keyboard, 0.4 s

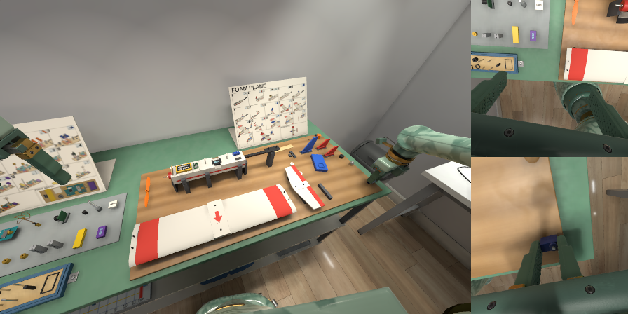R 565 524 380, 0 100 1, 95 -1 32, 22. L -379 234 165, 0 100 0, 99 0 14, 110. Base. Head -8 46. Camera 564, 0 72 69, 100 0 0

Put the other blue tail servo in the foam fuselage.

R> a21 r25 w1 x22
